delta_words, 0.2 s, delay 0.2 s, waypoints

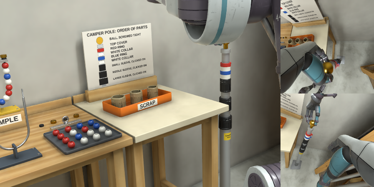R 626 201 1492, 0 100 0, -18 0 98, 119, tips 21 -14 152, 30 130 154, 6 130 155. L 397 260 1713, 48 86 -18, 81 -51 -30, 42, tips 22 -26 153, 30 -89 155, 5 -88 154. Camera 1367, -2 29 96, 100 7 0

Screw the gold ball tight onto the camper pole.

R away 1 tipaway 0t500500500i500500500 L right 5 down 2 away 1 tipaway 1 cw 47 close 15t501477495i500515496m501508498
